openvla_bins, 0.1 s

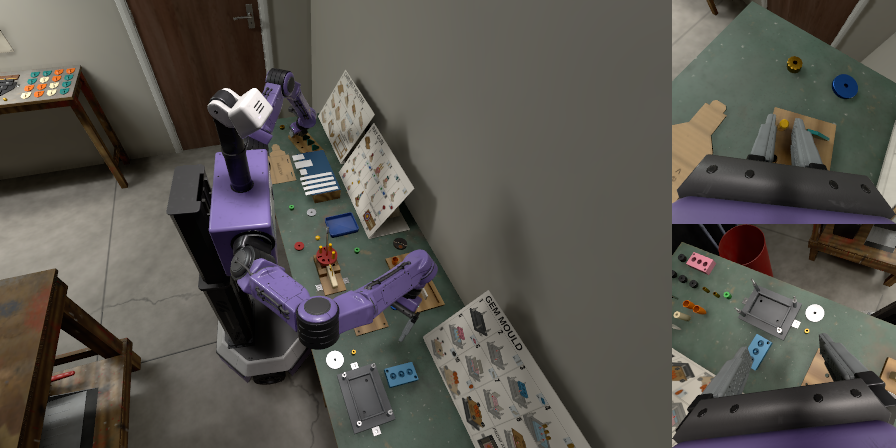R 150 296 1012, -37 86 35, -80 -48 35, 94. L -219 -476 1820, -42 12 90, 78 -47 42, 24. Base. Camera 1171, 4 -63 -78

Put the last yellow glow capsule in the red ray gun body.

128 128 128 128 128 128 255 128 128 128 128 129 129 0 128 128 128
